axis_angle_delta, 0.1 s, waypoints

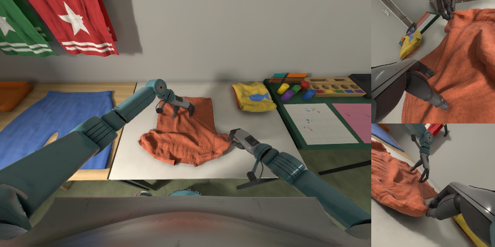R 379 -204 832, 37 18 -91, 82 40 41, 0, tips 14 37 125, 21 50 126, 5 52 127. L 549 17 797, 0 0 -100, -18 98 0, 82, tips 15 -1 126, 21 -97 127, 4 -99 125. Base. Head 0 57. Camera 139 0 1346, 54 0 -84, 0 -100 0

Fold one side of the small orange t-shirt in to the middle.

right position: 0.5 1.0 0.0; rotation: -0.16 0.92 -0.35 0.4; thumb: 0.6 3.8 -2.0; index: -0.3 -2.4 -1.3; middle: 0.0 -1.3 -0.7
left position: 0.0 1.7 -0.5; rotation: 0.19 0.57 -0.80 0.4; gripper: 8.2; thumb: 0.0 0.1 0.0; index: 0.0 -0.1 0.0; middle: 0.0 0.1 0.0
base: 0.1 -0.1 -1.3
head: -0.2 0.0
